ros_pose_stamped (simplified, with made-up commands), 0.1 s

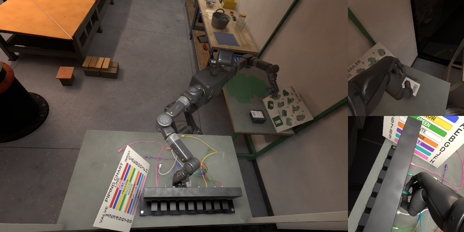R 416 -649 995, 52 6 -85, -66 -61 -44, 3, tips 18 34 106, 19 58 109, 7 45 63, -10 43 56, -22 42 51. L 373 366 1164, 7 -35 -93, -99 -17 -1, 14, tips 17 -27 106, 17 -68 108, 6 -44 74, -10 -41 66, -21 -39 60. Base. Camera 427 -941 2057, -34 47 -81, 66 74 15
right_pose: {position: {x: 0.4157, y: -0.6495, z: 0.9950}, orientation: {x: -0.867, y: 0.418, z: -0.229, w: 0.144}}
right_gripper: {position: 0.0028}
right_thumb: {thumb_x: 0.0182, thumb_y: 0.0337, thumb_z: 0.1064}
right_index: {index_x: 0.0192, index_y: 0.0578, index_z: 0.1086}
right_middle: {middle_x: 0.0065, middle_y: 0.0453, middle_z: 0.0628}
right_ring: {ring_x: -0.0103, ring_y: 0.0428, ring_z: 0.0556}
right_little: {little_x: -0.0222, little_y: 0.0420, little_z: 0.0509}
left_pose: {position: {x: 0.3730, y: 0.3660, z: 1.1642}, orientation: {x: 0.752, y: -0.634, z: 0.141, w: 0.115}}
left_gripper: {position: 0.0140}
left_thumb: {thumb_x: 0.0175, thumb_y: -0.0266, thumb_z: 0.1060}
left_index: {index_x: 0.0174, index_y: -0.0676, index_z: 0.1078}
left_middle: {middle_x: 0.0060, middle_y: -0.0437, middle_z: 0.0740}
left_ring: {ring_x: -0.0099, ring_y: -0.0406, ring_z: 0.0657}
left_little: {little_x: -0.0210, little_y: -0.0393, little_z: 0.0595}
base: {forward: 0.0000, left: 0.0000, turn_left: 0.000}

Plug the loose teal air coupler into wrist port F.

right_pose: {position: {x: 0.4152, y: -0.6486, z: 0.9952}, orientation: {x: -0.869, y: 0.415, z: -0.228, w: 0.145}}
right_gripper: {position: 0.0047}
right_thumb: {thumb_x: 0.0182, thumb_y: 0.0317, thumb_z: 0.1054}
right_index: {index_x: 0.0192, index_y: 0.0587, index_z: 0.1076}
right_middle: {middle_x: 0.0066, middle_y: 0.0453, middle_z: 0.0629}
right_ring: {ring_x: -0.0106, ring_y: 0.0422, ring_z: 0.0561}
right_little: {little_x: -0.0218, little_y: 0.0421, little_z: 0.0510}
left_pose: {position: {x: 0.3728, y: 0.3663, z: 1.1642}, orientation: {x: 0.751, y: -0.634, z: 0.142, w: 0.116}}
left_gripper: {position: 0.0145}
left_thumb: {thumb_x: 0.0173, thumb_y: -0.0263, thumb_z: 0.1058}
left_index: {index_x: 0.0172, index_y: -0.0681, index_z: 0.1078}
left_middle: {middle_x: 0.0058, middle_y: -0.0439, middle_z: 0.0735}
left_ring: {ring_x: -0.0100, ring_y: -0.0405, ring_z: 0.0649}
left_little: {little_x: -0.0214, little_y: -0.0393, little_z: 0.0589}
base: {forward: -0.0001, left: 0.0001, turn_left: 0.000}
